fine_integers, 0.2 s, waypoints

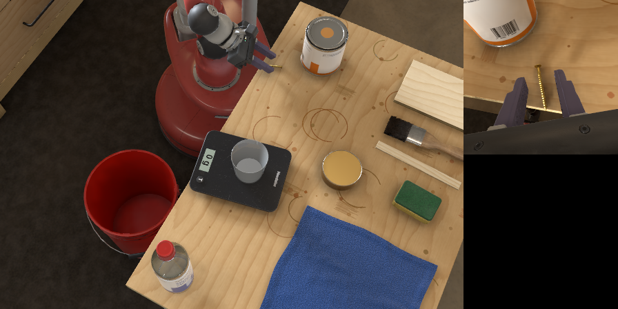R 341 79 23, 33 69 -65, 90 -43 0, 34. Camera 1129 -250 1274, -40 11 -91, 29 96 -1
34103,7873,2310,-21188,-13351,-9825,3400

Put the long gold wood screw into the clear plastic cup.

34095,7881,1710,-21195,-13185,-9976,3400
